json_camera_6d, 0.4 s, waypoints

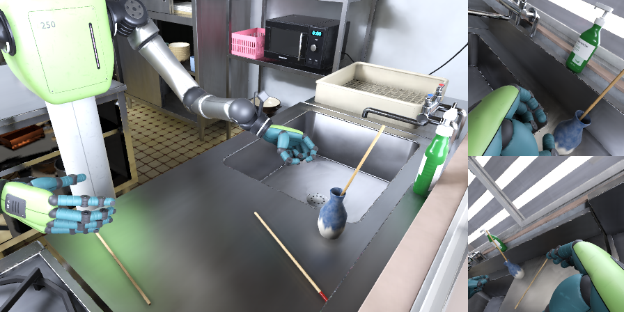R -258 64 619, 69 -8 72, 69 37 -62, 96, tips 15 -12 123, 21 106 124, 4 106 125, -13 107 122, -28 104 102. L 182 23 876, 31 87 -38, -92 17 -36, 8, tips 18 -30 106, 18 -63 108, 6 -43 74, -10 -40 66, -22 -39 60. Camera 1418, 1 -86 -51
{"right": {"position": [-0.258, 0.064, 0.619], "rotation": [0.210, -0.927, -0.312, 0.692, 0.366, -0.622], "gripper": 0.096, "thumb": [0.015, -0.012, 0.123], "index": [0.021, 0.106, 0.124], "middle": [0.004, 0.106, 0.125], "ring": [-0.013, 0.107, 0.122], "little": [-0.028, 0.104, 0.102]}, "left": {"position": [0.182, 0.023, 0.876], "rotation": [0.244, -0.463, -0.852, -0.919, 0.170, -0.355], "gripper": 0.008, "thumb": [0.018, -0.030, 0.106], "index": [0.018, -0.063, 0.108], "middle": [0.006, -0.043, 0.074], "ring": [-0.010, -0.040, 0.066], "little": [-0.022, -0.039, 0.060]}}

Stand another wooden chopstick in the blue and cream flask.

{"right": {"position": [-0.258, 0.064, 0.619], "rotation": [0.210, -0.927, -0.311, 0.692, 0.366, -0.622], "gripper": 0.096, "thumb": [0.015, -0.012, 0.123], "index": [0.021, 0.106, 0.124], "middle": [0.004, 0.106, 0.125], "ring": [-0.013, 0.107, 0.122], "little": [-0.028, 0.104, 0.102]}, "left": {"position": [0.115, 0.067, 0.889], "rotation": [0.370, -0.043, -0.928, -0.909, 0.188, -0.372], "gripper": 0.009, "thumb": [0.018, -0.029, 0.106], "index": [0.018, -0.063, 0.108], "middle": [0.006, -0.044, 0.074], "ring": [-0.010, -0.040, 0.066], "little": [-0.021, -0.039, 0.059]}}
